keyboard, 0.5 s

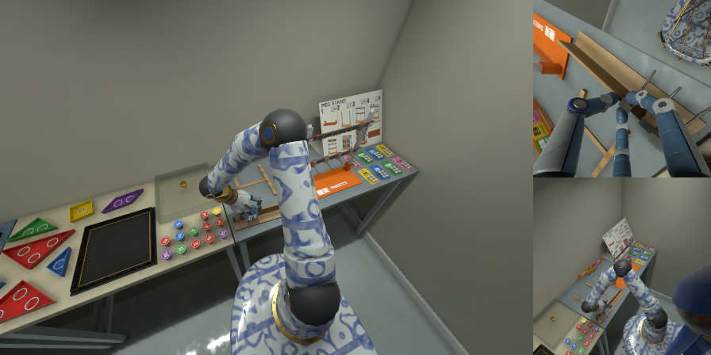R -44 681 433, 53 83 19, -79 56 -26, 15, tips 0 -15 146, 13 8 147, -14 8 147. Base. Head -22 48. Camera 738, 0 74 67, 100 0 0

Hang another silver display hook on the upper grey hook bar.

> x15 thumb 0 5 -3 index -6 -4 -5 middle 7 -4 -4
